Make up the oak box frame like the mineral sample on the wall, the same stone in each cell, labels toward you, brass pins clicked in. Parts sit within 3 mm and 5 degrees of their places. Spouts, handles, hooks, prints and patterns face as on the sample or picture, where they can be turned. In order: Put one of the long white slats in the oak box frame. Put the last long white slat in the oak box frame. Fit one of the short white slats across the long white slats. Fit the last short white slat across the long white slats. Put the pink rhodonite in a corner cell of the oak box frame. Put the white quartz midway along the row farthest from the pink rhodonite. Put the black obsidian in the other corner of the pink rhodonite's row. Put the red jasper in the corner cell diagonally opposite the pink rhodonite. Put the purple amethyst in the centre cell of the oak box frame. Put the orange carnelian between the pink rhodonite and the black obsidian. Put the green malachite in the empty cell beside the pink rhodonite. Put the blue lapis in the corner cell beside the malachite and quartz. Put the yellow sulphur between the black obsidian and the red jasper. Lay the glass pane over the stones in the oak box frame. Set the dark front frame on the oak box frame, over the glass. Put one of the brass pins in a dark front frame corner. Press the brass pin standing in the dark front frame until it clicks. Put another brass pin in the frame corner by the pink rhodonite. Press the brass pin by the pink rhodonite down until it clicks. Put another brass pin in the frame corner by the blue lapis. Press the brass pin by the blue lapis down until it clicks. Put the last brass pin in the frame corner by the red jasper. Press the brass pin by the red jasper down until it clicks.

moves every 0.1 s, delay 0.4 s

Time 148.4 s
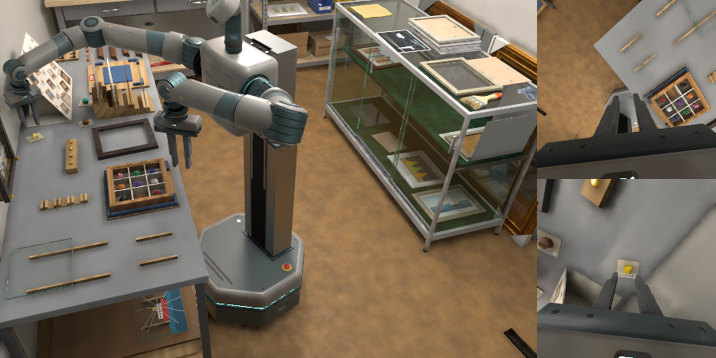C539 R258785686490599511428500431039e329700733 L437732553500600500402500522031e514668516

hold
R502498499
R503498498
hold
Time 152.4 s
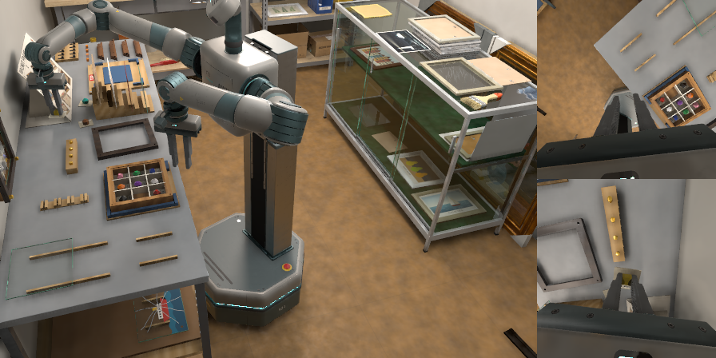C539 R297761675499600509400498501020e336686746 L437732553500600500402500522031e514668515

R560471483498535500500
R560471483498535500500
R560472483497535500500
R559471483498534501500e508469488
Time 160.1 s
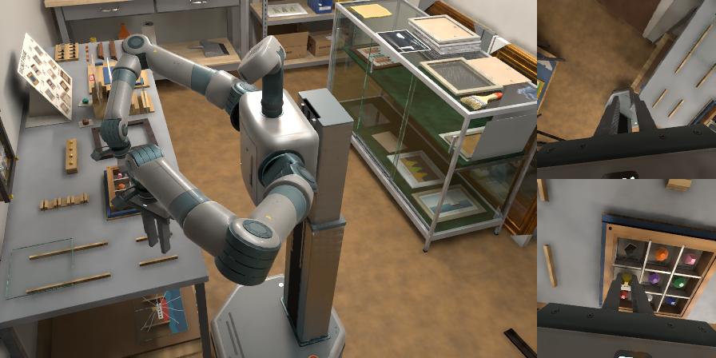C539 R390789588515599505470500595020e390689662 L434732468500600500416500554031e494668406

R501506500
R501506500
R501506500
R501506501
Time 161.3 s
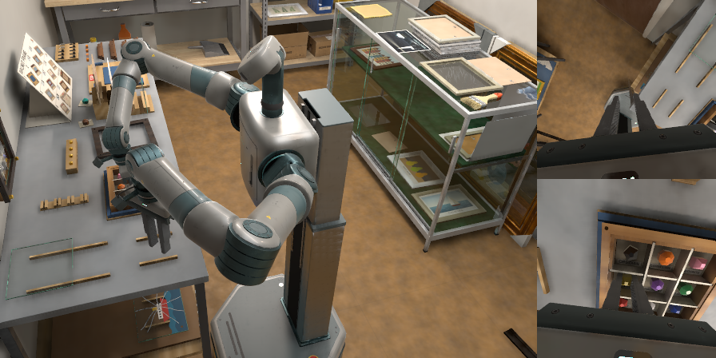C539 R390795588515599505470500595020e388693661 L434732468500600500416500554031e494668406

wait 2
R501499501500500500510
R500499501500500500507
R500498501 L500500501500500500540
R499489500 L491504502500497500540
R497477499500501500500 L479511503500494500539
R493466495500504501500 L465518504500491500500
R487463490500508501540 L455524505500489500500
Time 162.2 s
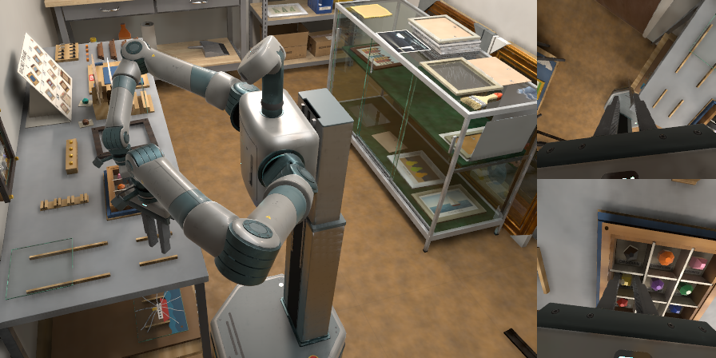C539 R390795588515599505470500595026e388693661 L434732468500600500416500554031e494668406

R475472480499516502540 L448527506500487500500
R462485470499524502540e491491475 L446528506500486501500e455505519
R454496463500530503532e486496465 L445528506500485501500e455506520
R451500460500533503500e485498460 L445528506500486501500e455508522
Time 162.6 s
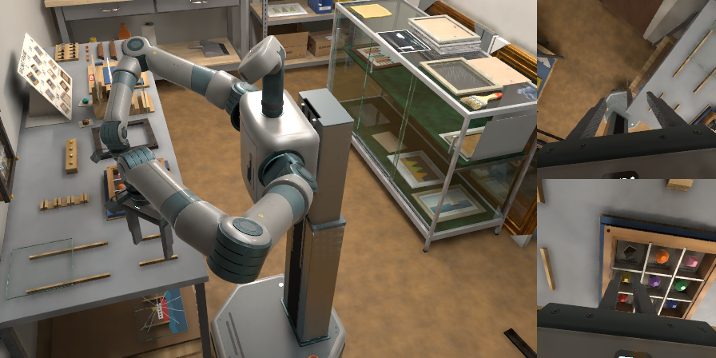C539 R388789587515599505472500596027e389690662 L428736469500600500413500549090e488668408

R451500460500534504500e485501459 L445528506500486501500e456512523
R450500461500534504500e487502458 L446528506500486501500e456514524
R450499462501533504500e487503455 L446528506500485501500e458516525
R450499462501533504500e488504452 L446528506500486502500
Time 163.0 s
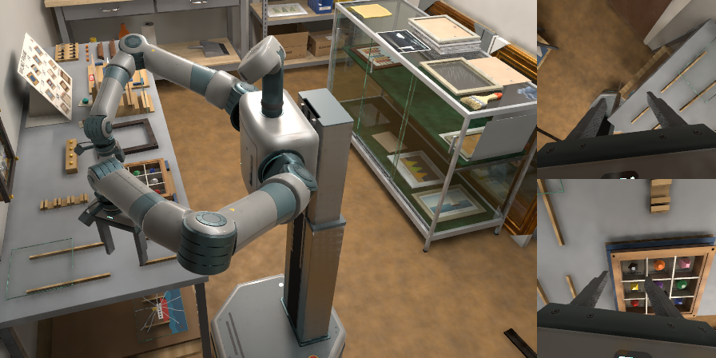C539 R376782578513599501497500600091e387686655 L409746471501600500406501534090e472670414

R450500461501533504500e489507449 L445528506500486502500
R450500461501533504500e491508446 L445528506499486501500
R450500461502533504500 L445528506499485501500
R451500462502533504500 L446528506500486501500
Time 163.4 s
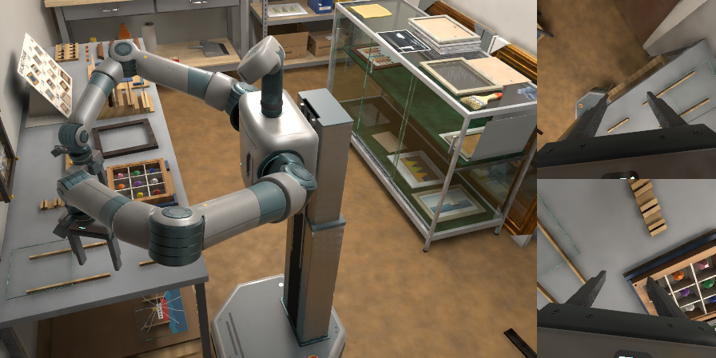C539 R358782564509600497538499592091e382686640 L389756473501600500401501517090e457674423

R452500464503533504500 L446527506500486502500
R454500465503531503500 L447526506500486502500
R463502472502525503500 L448526506500486501500
R475506480501518502500 L448526506500487501500e464536555
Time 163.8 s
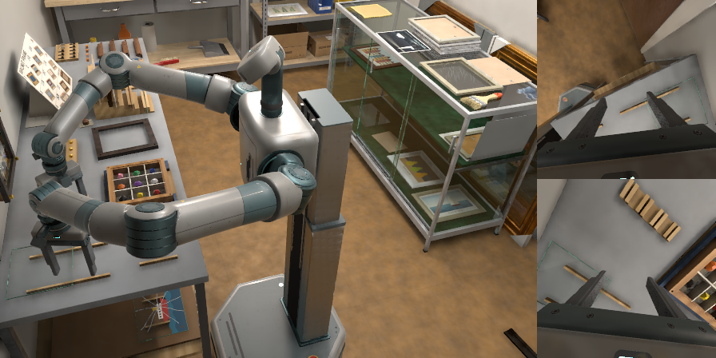C539 R340783550505600497572499570091e379688622 L369767474501600500400501499090e442681434

R487506490501510502500 L458524505499489501500
R495503497500505501500 L471520505499492502500
L486512503
L495505501
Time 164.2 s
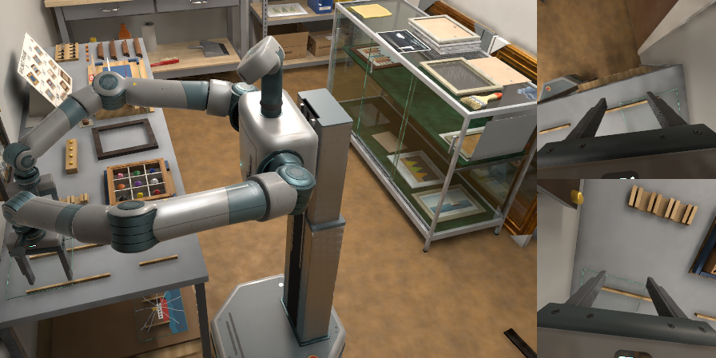C539 R324783537501600500592499538091e379695600 L350776476501600501402501482090e429692448

hold
hold
R501499500
hold
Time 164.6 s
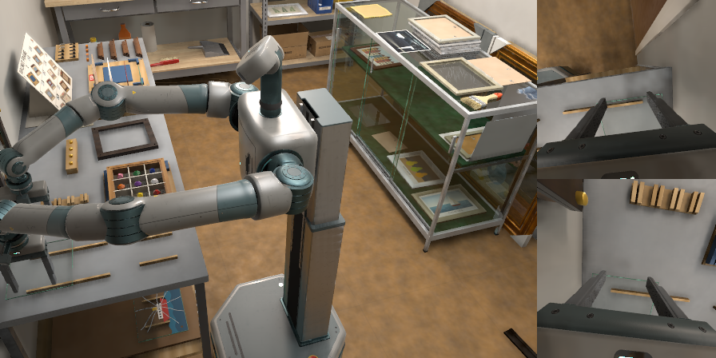C539 R320785535500600500596500529091e379698594 L338785478501600500404501471090e421701461

L501500500
R502508501 L501507500
R503519501e500514491 L501518500
R503526501500501500500 L501525500
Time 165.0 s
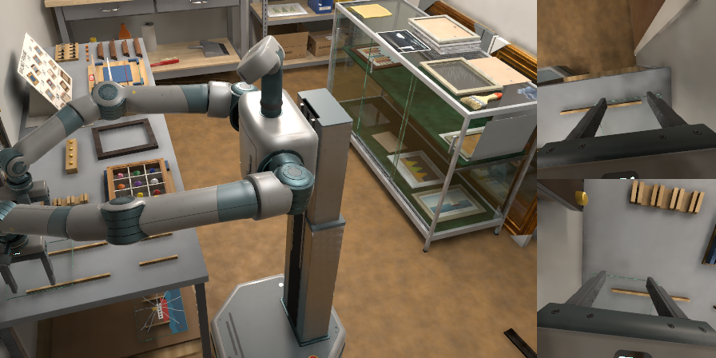C539 R320785535500600500596500529091e379698594 L337785478500600500404500471090e421702462

R502525500 L501526500
R502521500 L501521500500501500500
R502517500 L502517501
R502510500 L502510501
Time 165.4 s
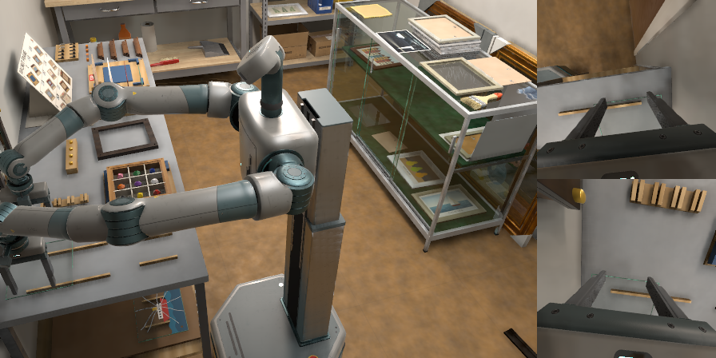C539 R320788535500600500596500529091e379700594 L337787478500600500404500471090e420704462

hold
hold
hold
hold
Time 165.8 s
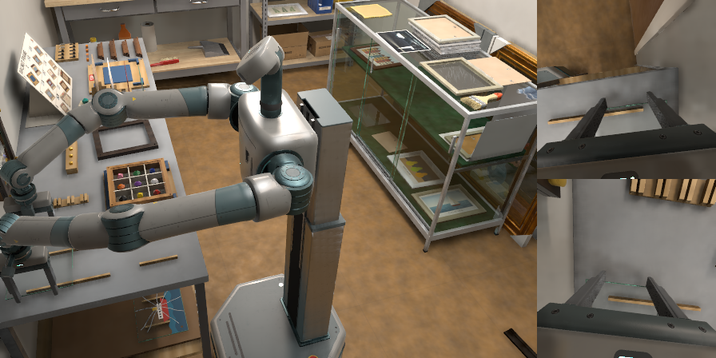C539 R320796534500600500596500528091e379705593 L337796478500600500404500472090e420709463

hold
hold
L503498500
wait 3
R503499498 L501499504
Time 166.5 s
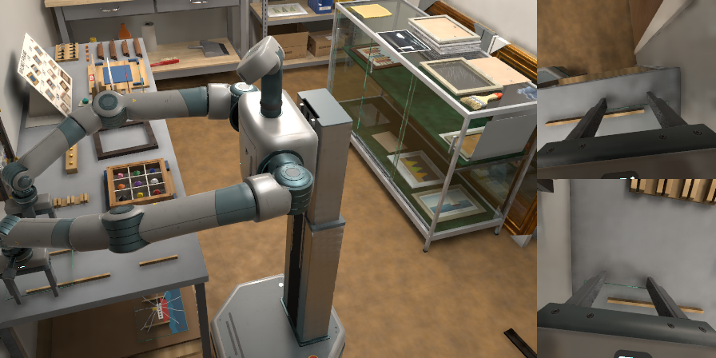C539 R320797534500600500596500528091e379706592 L337798478500600500404500472090e419710463

R504499496 L501500506
R504499494 L500500508
R504499494 L500499506
R504498493 L500499508500500500500
R504498492 L500499509
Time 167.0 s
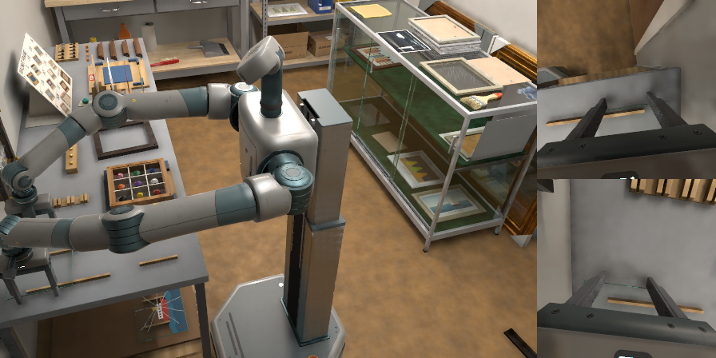C539 R320797534500600500596500528091e379706592 L337797478500600500404500472090e420710463

hold
hold
L500498510
R505497492 L500497510
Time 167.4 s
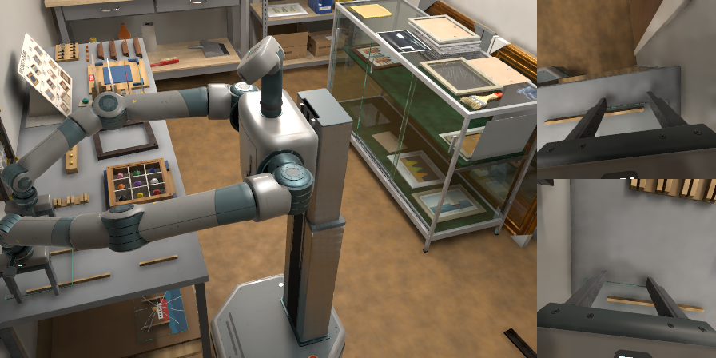C539 R321797533500600501596500529091e380706591 L336797479500600499404500471090e419711465

R505496492 L500496510
R505494492 L501494510
R505493492 L501493510
R505492492 L501493510
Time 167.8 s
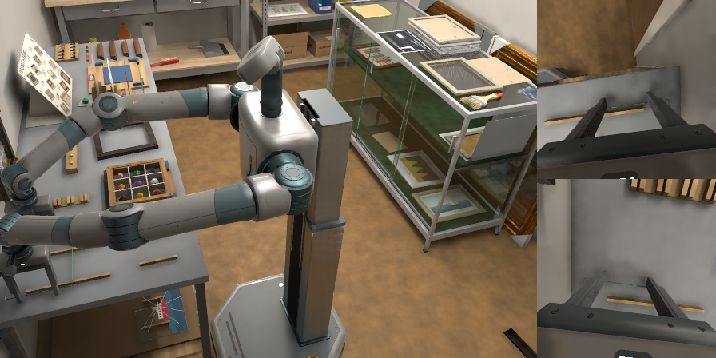C539 R320797533500600502596500529091e380706590 L336797479501600498404500471090e419711466

hold
hold
L500497509
hold
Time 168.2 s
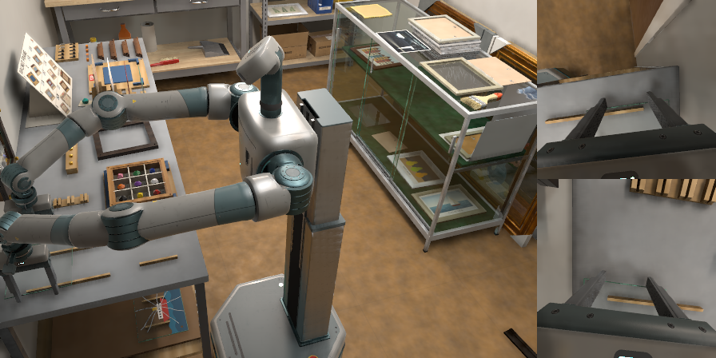C539 R320796533499600502596500529091e380705590 L336796479501600498404500471090e419710465

hold
R505485492 L501484510
R506471493 L502471511e498484505
R509458498497501500500 L504458515e499475503
R514455505 L507456522503501501500
R522466517497503500500e498468533 L513465534503503501500
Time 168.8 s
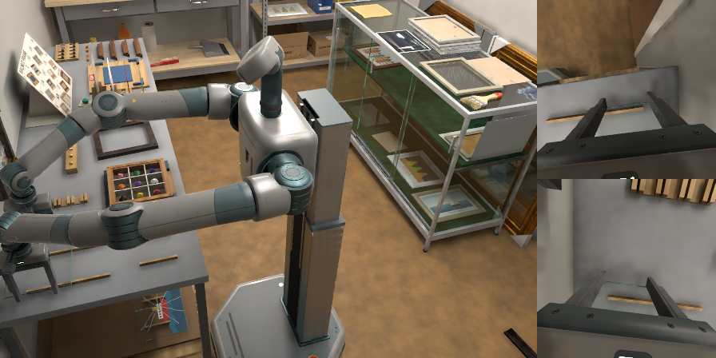C539 R320796533500600502596500529091e380705590 L336796479501600498404500471090e419709465

R529479528497504499500e499470545 L518479544503504500500
R533491536497505499500e500474552 L522490552503504500500
R535495539497505499500 L523496555503505500500
R535497539497505499500 L524497555503505500500
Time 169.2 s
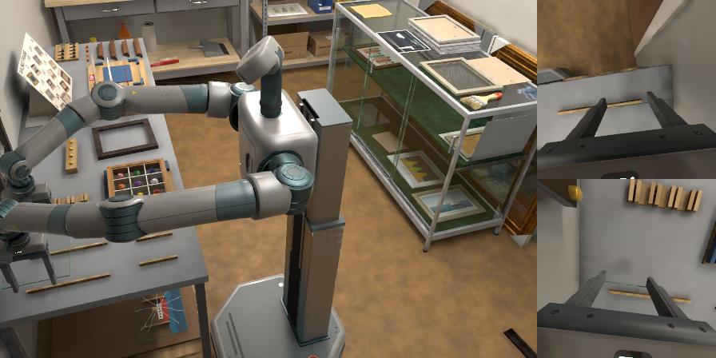C539 R322785535499600502596500528091e379696595 L337785480500600498404500472090e420701464

R536497539497505499500 L524497555503505500500
R535497538497505499500 L524497555503505500500
R535497538498505499500 L524497555504505501500
R535498538498505499500e510500551 L524497555504505501500e496494514
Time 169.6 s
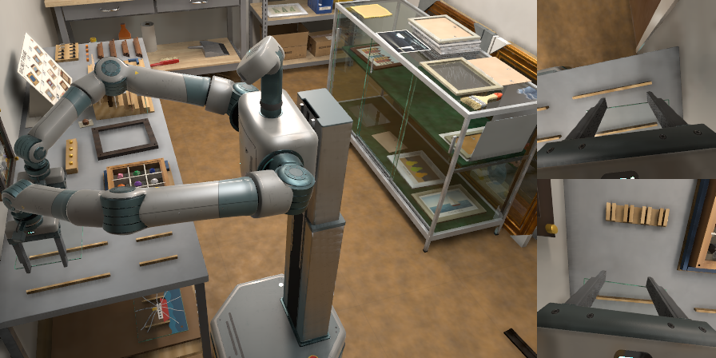C539 R331780549499600502597501524091e380685613 L344780493500600497403500476090e421694463

R535497538497505498500e511503552 L525498555504505501500e495494517
R535497538497505498500 L525498555503505500500
R534496538497505498500 L524498556503505501500
R535497538497505499500e517512552 L524497555504505501500
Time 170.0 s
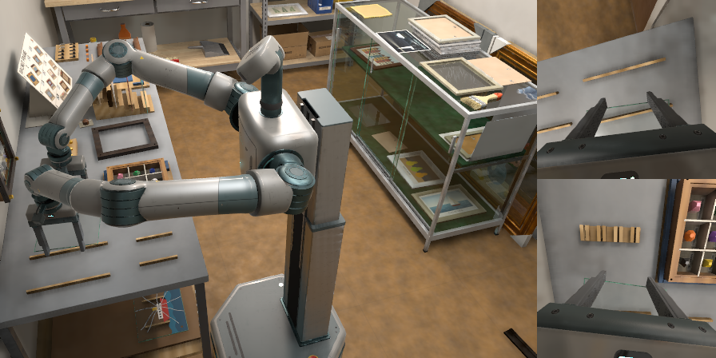C539 R342780566498600503598501518091e383679633 L352780509501600497402500482090e421691466

R534497537497505499500e519516553 L525497555504505501500
R534497537497505499500e522515551 L525497555504505501500
R534497537497505498500e524517550 L525498556504505501500
R534497538497505498500e527521551 L525498556504505501500
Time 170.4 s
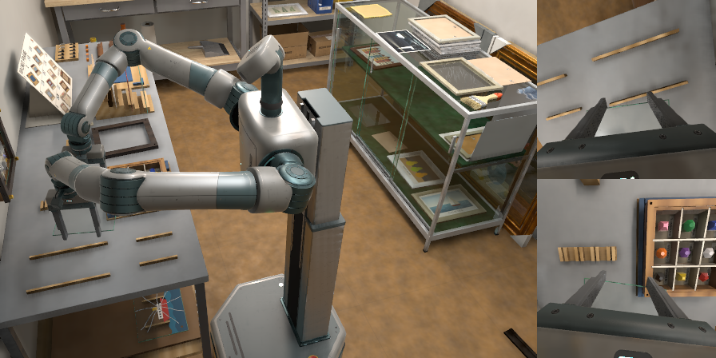C539 R353780582499600503599501513091e388679651 L360780525501600496401501487090e419688472

R534497538497505499500 L525498556504505501500
R534498538497505499500 L525497556505505501500
R534497537497505499500e536525547 L525497556505505501500
R533497537497505499500e539528546 L525497555504505501500e497500534
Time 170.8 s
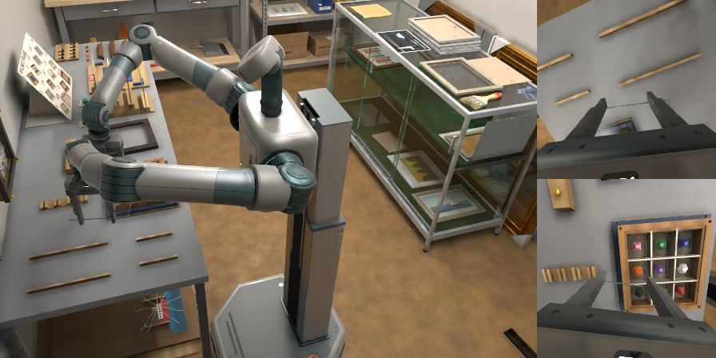C539 R364780598498600503600501508091e396683671 L368780541501600496400501493090e418686480

R532497536497505499500 L525498554504504501500e498499535
R528498530 L522498549504504501500
R523498522496503499500 L518498541505503501500
R515498509 L512498528
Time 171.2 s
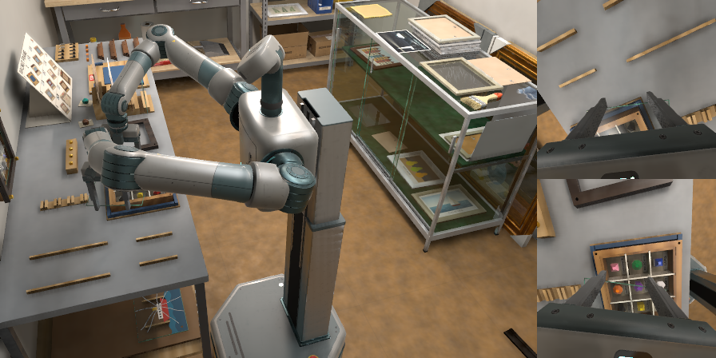C539 R376780615498600503600501502091e408690689 L376780558501600496400501498090e416685490

L507498518
R503497493
hold
L503497511
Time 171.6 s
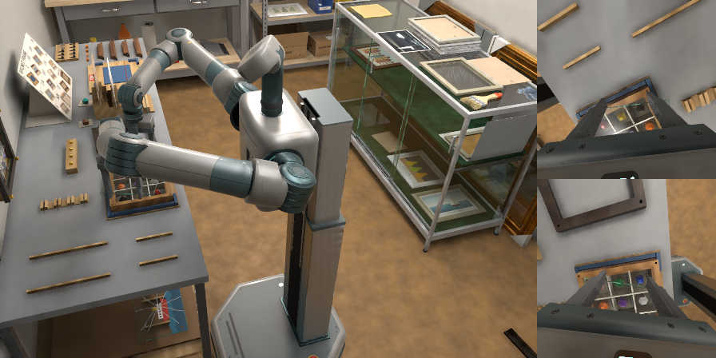C539 R385780629498600503600502497091e422698702 L383780572501600496400501503090e416684501

hold
B499499501
B495492509
B488481523
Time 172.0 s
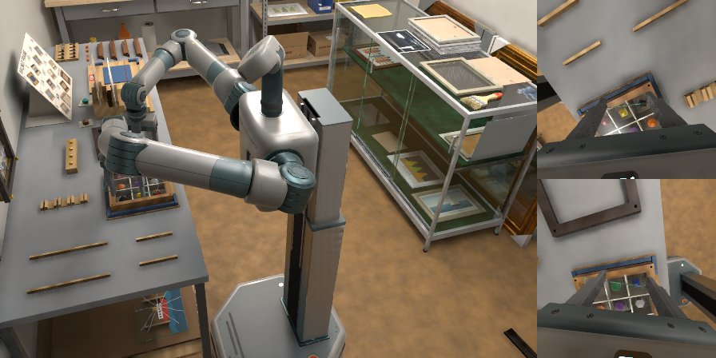C539 R386780631499600503600501497091e424700704 L384780574501600496400501504090e416684502

B481469537
B475459548
B471451555
B469448559
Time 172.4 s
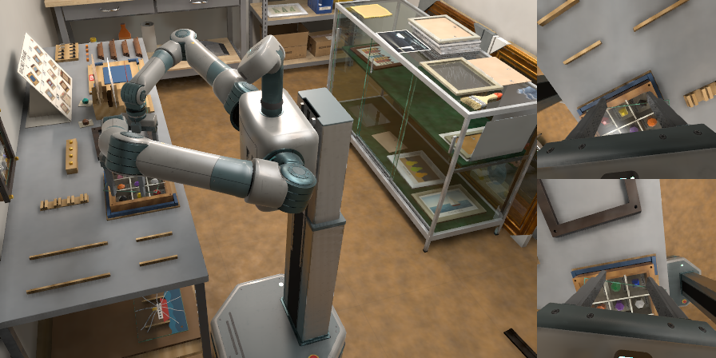C539 R386780631499600503600501497091e423700705 L384780574501600497400501503090e417684503

B470450558
B473455553
R503498489497500498500 B478463544
B484473533
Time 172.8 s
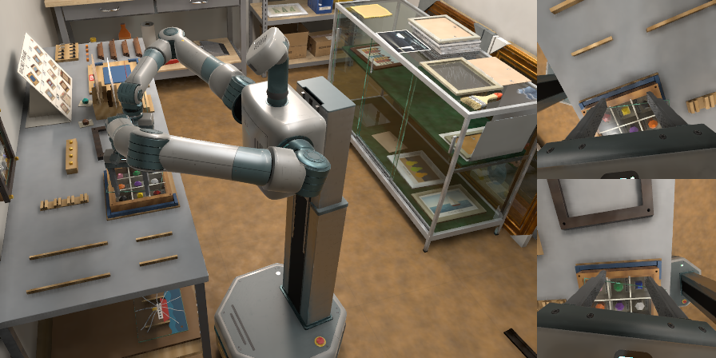C539 R383780632498600503599501511091e410700710 L389780575501600496401501489090e430684509

B491486518
R505497490
hold
hold
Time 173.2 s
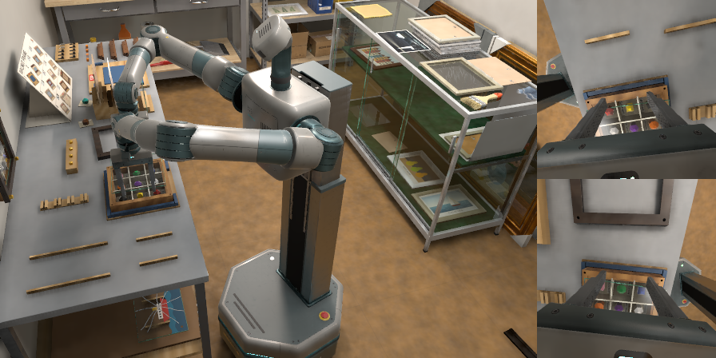C539 R378780632498600503596501527091e392700712 L393780577502600497404501473090e445684518

hold
hold
hold
hold
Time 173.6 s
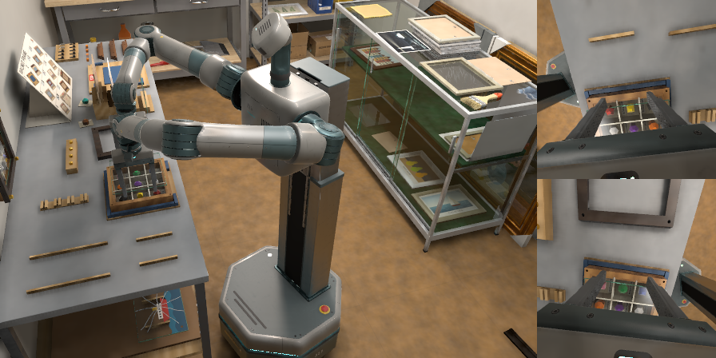C539 R377780631498600503595501530091e388699712 L394780576502600497404501470090e448684519

hold
hold
hold
hold
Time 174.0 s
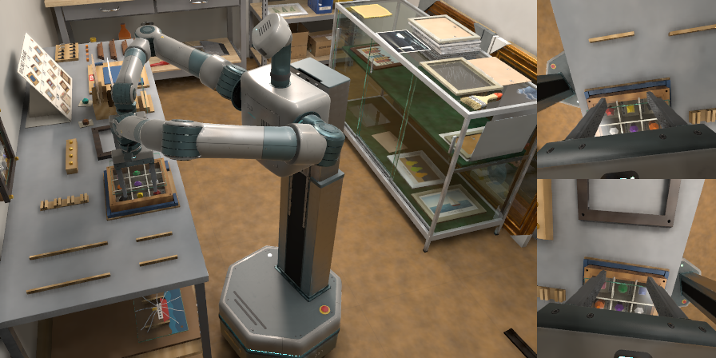C539 R377780631498600503595501530091e389700712 L394780577502600497404501470090e447684519

R504505491 L499505509
R503513490 L499513508
R503518490 L498518508
R503517491 L498517509
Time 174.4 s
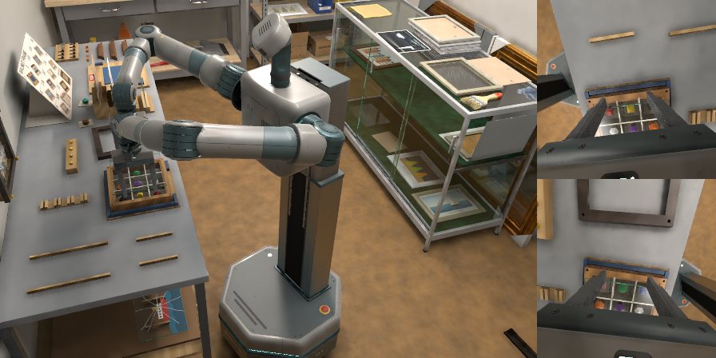C539 R377780631498600503595501530091e388700712 L394780576502600497404501470090e447684519

R504510492 L499511510
hold
R505499492
hold
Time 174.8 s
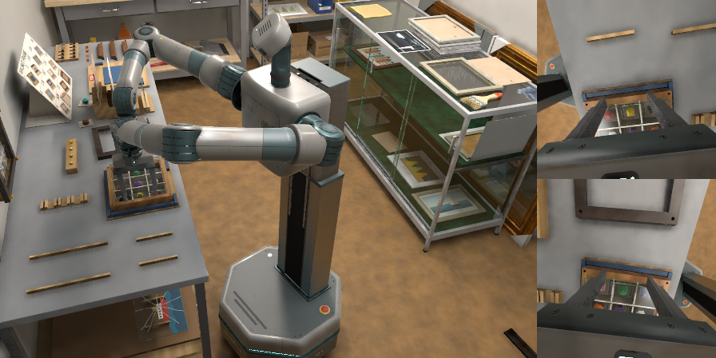C539 R377785630498600503595501530091e388700711 L394785576502600497405501470090e447687519

hold
hold
R503499493 L498499511
R503501493497501498500 L498500511
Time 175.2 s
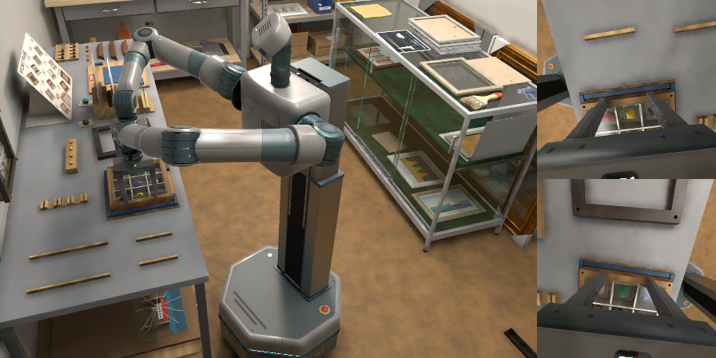C539 R377787631498600503595501530091e387701711 L394788576502600497405501470090e446689519

R504501493 L498500511
R504500493
R503498494 L500499507
R503499496e502508504 L500499505
R502499497 L501500503
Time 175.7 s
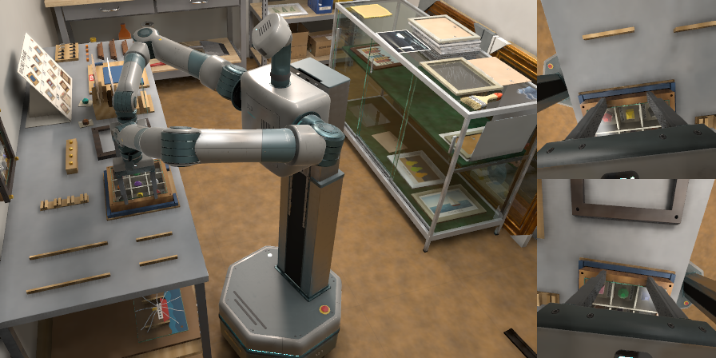C539 R377788631498600503595501530091e387702711 L393788576502600497404501470090e446690519

R502499498 L501500501
R501499499 L502500500
R501499499498500499500 L502499499
hold
